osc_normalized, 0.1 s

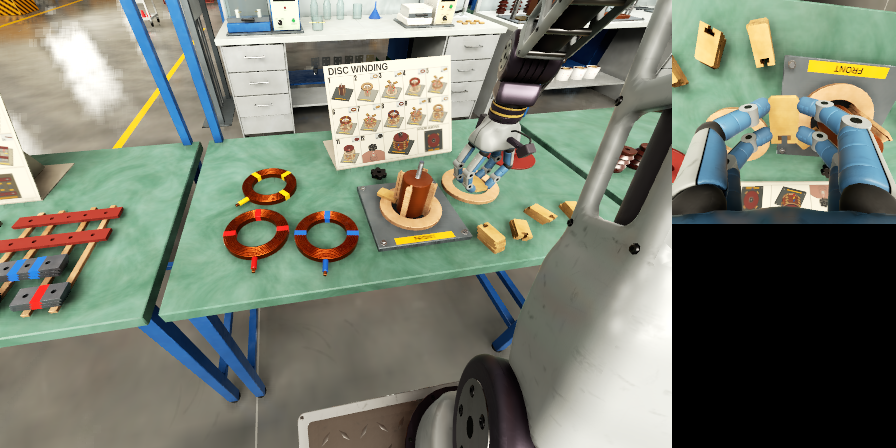R 745 -229 986, 0 0 -100, -11 99 0, 26, tips 19 -21 146, 18 21 146, -18 21 146, -18 -21 145. Base. Camera 294 176 1374, 68 -12 -72, -17 -99 0

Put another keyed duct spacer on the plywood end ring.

[0.010, 0.104, 0.013, -0.002, -0.003, 0.252, 0.82, 0.000, 0.000, 0.000, 0.000, 0.000, 0.000, 0.000, 0.000, 0.000, 0.000, 0.000, 0.000, 0.000, 0.000, 0.000]
